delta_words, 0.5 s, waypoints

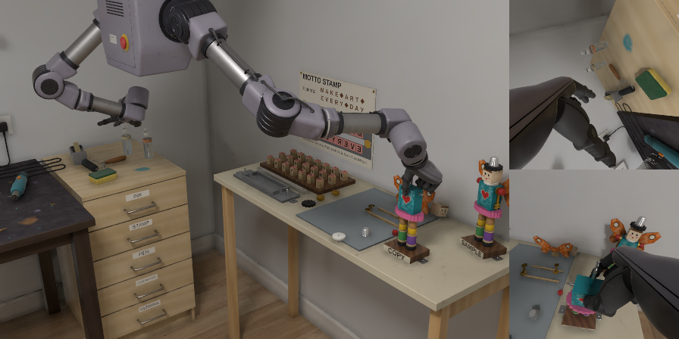R 413 648 1452, -20 93 32, 92 6 38, 15, tips 15 26 124, 22 66 125, 5 45 62, -12 43 55, -28 40 51. L -570 631 2112, -90 42 10, -22 -24 -95, 96, tips 15 12 123, 26 -105 124, 5 -106 125, -16 -106 122, -40 -102 103. Base. Camera 1643, -1 37 93, 100 3 0

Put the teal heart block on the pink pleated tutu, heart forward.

R down 1 open 52t501462499i504534501m500498511r500496509l500499506 L right 0 B500500500
